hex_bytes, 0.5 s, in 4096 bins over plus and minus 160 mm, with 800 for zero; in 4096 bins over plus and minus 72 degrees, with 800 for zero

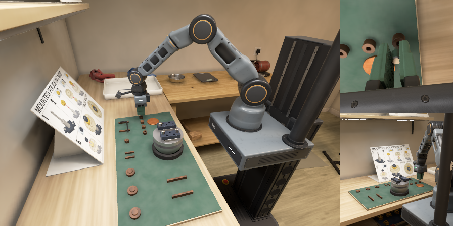R -137 471 776, 0 100 0, -24 0 97, 12. Base. Camera 526, 1 52 85, 100 -2 0

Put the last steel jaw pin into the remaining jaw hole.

6164055F380C7F7800EDB800800800
